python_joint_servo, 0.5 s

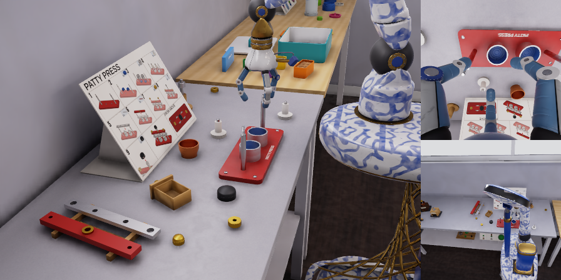R joints -16 10 -4 124 2 46 -50, 401 78 153, 0 1 -100, 49 87 1, 73, tips 0 -44 146, 38 22 146, -39 22 146. Torso joints 576. Base. Camera 116 1354 669, 29 -85 -45, -95 -31 -3
arm.servo_j([-0.282, 0.167, -0.068, 2.172, 0.029, 0.804, -0.865])
arm.gripper.move(0.073)
arm.move_thumb(0.000, -0.044, 0.146)
arm.move_index(0.038, 0.022, 0.146)
arm.move_middle(-0.039, 0.022, 0.146)
torso.move(0.576)
base.move(0.000, 0.000, 0.000)

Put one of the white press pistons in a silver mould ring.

arm.servo_j([-0.130, 0.086, -0.166, 2.233, 0.029, 0.831, -1.097])
